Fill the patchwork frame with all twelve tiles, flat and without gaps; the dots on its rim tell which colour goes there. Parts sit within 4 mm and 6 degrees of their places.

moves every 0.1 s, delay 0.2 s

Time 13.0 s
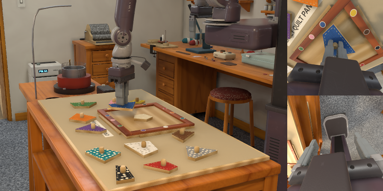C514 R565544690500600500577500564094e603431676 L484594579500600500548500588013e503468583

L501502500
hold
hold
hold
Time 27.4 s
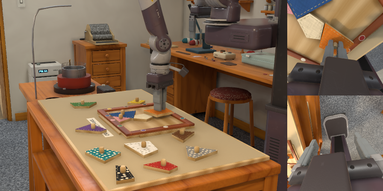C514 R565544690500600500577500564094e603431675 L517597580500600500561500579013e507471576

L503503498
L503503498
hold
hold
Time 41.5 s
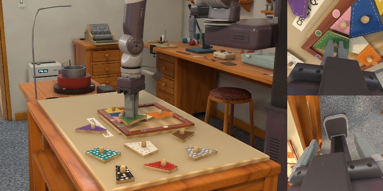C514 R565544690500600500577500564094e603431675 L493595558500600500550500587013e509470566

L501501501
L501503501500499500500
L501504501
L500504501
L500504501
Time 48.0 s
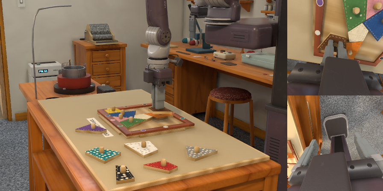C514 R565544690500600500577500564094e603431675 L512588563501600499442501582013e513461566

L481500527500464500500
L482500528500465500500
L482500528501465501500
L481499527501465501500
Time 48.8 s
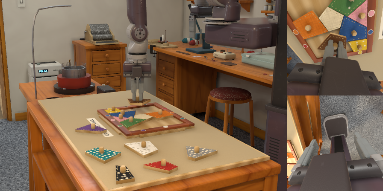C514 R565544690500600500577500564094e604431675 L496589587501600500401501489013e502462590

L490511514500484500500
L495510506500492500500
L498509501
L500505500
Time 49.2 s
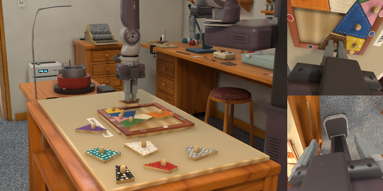C514 R565544690500600500577500564094e605432675 L490593595500600500410500457013e499467595

Re492494503
hold
hold
hold
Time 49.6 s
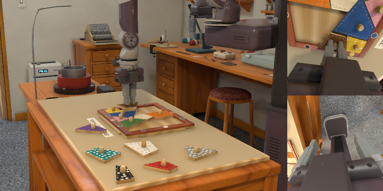C514 R565544690500600500577500564094e603431675 L490595595500600500410500456013e499469595

hold
hold
L502498499
hold
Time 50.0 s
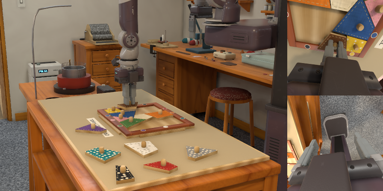C514 R565544690500600500577500564094e603431675 L490595595500600500410500456013e499469595

hold
hold
L502500500
L502502500
L502503500
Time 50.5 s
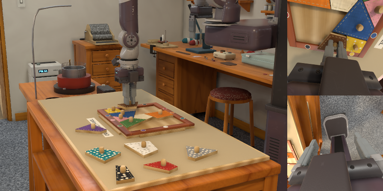C514 R565544690500600500577500564094e603431675 L490595595500600500410500456013e499469595

L501504500
L501504500
L500504500
L500503499
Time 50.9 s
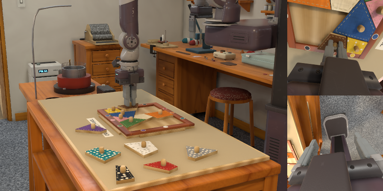C514 R565544690500600500577500564094e603431675 L490597595500600500410500456013e499471595

L500503499
L500502500
hold
hold
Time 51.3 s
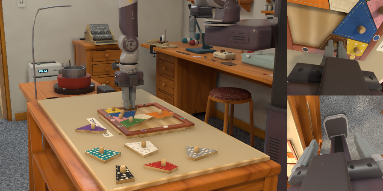C514 R565544690500600500577500564094e603431675 L490599595500600500410500456013e498472595

L501500500500500500515
hold
hold
hold
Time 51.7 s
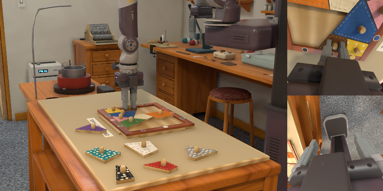C514 R565545690500600500577500564094e603431675 L489599595500600500410500456028e498473595

L501497500
L501490500
L501482498
L495476489
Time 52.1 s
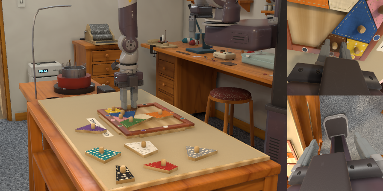C514 R565544690500600500577500564094e603431675 L489598595500600500410500456028e498471595

L489474478
L483482466
L478492457
L475497454
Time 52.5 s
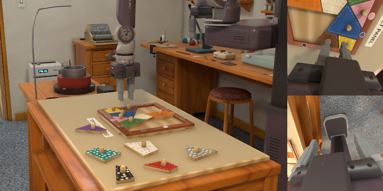C514 R565544690500600500577500564094e603431675 L483588584500600500410500456028e500463588

L474499453
L475499453
L476500454
L478502458
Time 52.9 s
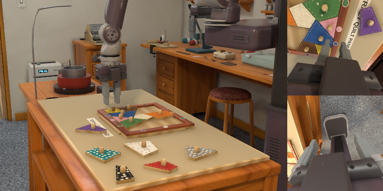C514 R565544690500600500577500564094e603431675 L473588566501600501410501456028e501467575

L480505464
L485511473
L490515482
L495514490
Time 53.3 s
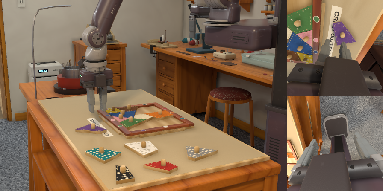C514 R565544690500600500577500564094e603431675 L464591550501600501410501456028e501476566

L499510497
L501505500
hold
hold
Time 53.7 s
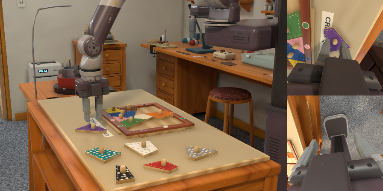C514 R565544690500600500577500564094e603431676 L463595547501600500410501456028e500481565

hold
hold
L500499501
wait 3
L501507500
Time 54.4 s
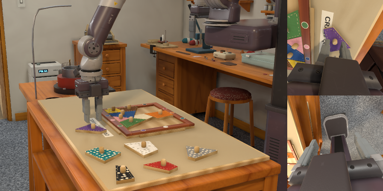C514 R565544690500600500577500564094e603431675 L463596548500600500410500456028e500482565

L501515500
L502513501
L501506500500501501472
hold
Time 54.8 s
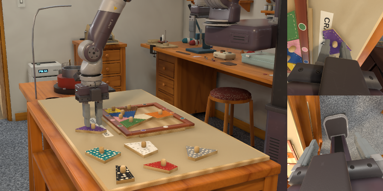C514 R565544690500600500577500564094e603431675 L463600548500600500410500456028e499486565

hold
hold
L501498500
L502491500
L503482500
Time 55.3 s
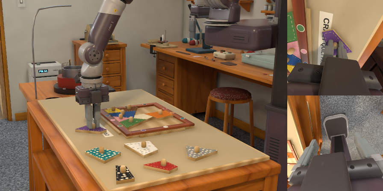C514 R565544690500600500577500564094e603431675 L463601548500600500410500457013e499486565

L509476500500502500500
L516474500500507500500
L520480500500518499500
L520488500500528499500
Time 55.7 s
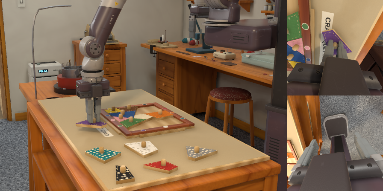C514 R565544690500600500577500564094e603431675 L466592548499600500408499462013e502476565

L520494500501533499500
L521496500501534500500
L522497500500534500500
L522498500499534500500
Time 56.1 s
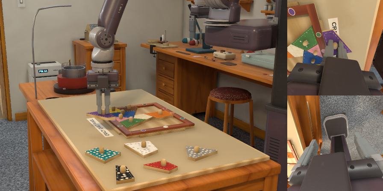C514 R565544690500600500577500564094e603431675 L473589548500600500400500501013e505470563

L521499500500534500500
L522499500500535499500
L521499500500535500500
L521499500500534500500
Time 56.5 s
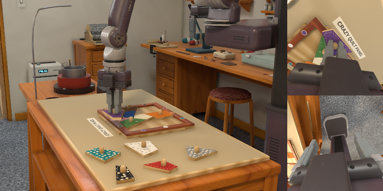C514 R565544690500600500577500564094e603431675 L482588548499600500414499550013e508467561

L521499499500534500500
L522500500500534500500
L521502500499534500500
L520505501499533499500
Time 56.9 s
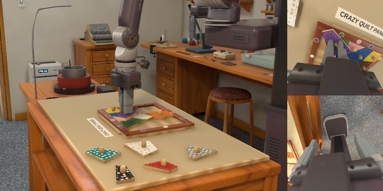C514 R565544690500600500577500564094e603431675 L491589547499600501450499587013e511465559

L515509500500525500500
L511511500500515500500
L507511500500507500500
L503509501
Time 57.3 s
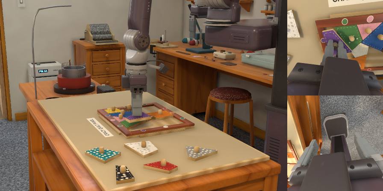C514 R565544690500600500577500564094e603431675 L499592547500600500490500600013e513467556

hold
L501500500
hold
L501499500500501500500
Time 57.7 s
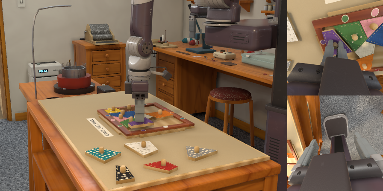C514 R565544690500600500577500564094e603431675 L500595547500600500494500600013e512469556

hold
L501499501500500500500
hold
L501500501
L501502501500499500500
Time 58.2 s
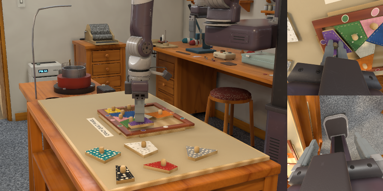C514 R565544690500600500577500564094e603431675 L500595547500600500495500600013e512469556

L501503501
L501504500
L500504500
L499504499
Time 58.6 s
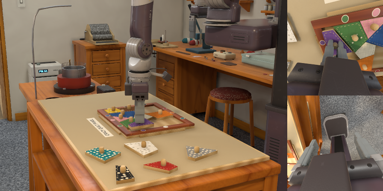C514 R565544690500600500577500564094e603431675 L500597547500600500494500600013e512471555

L499503499
L499503499
hold
hold
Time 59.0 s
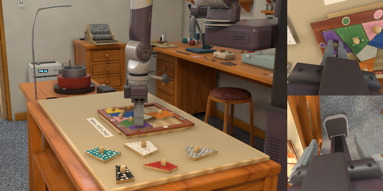C514 R565544690500600500577500564094e603431675 L499599547500600500494500600013e511473555

L501499500500500500515
hold
hold
hold
